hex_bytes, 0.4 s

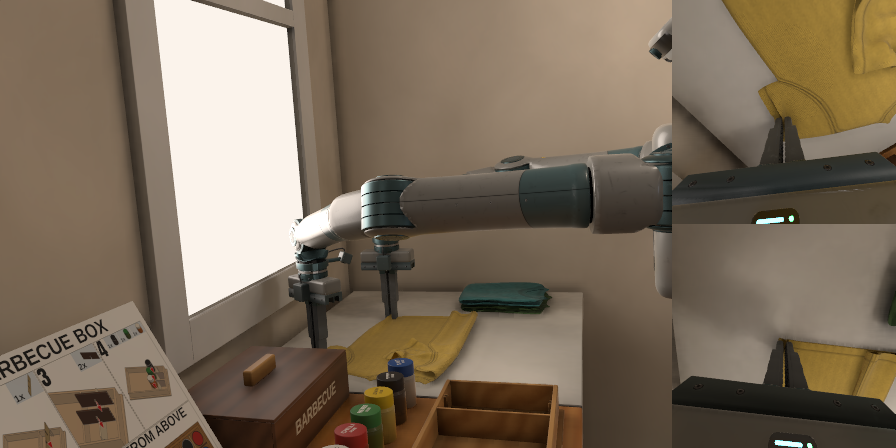R 105 464 1689, 0 100 0, 94 0 -34, 4. L -72 464 1426, 0 100 0, 64 0 -77, 4. Base. Camera 1258, -1 13 99, 100 8 0

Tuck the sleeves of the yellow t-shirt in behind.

80180F7B5864820815F6181E82073287E7B67DDF5F800800800
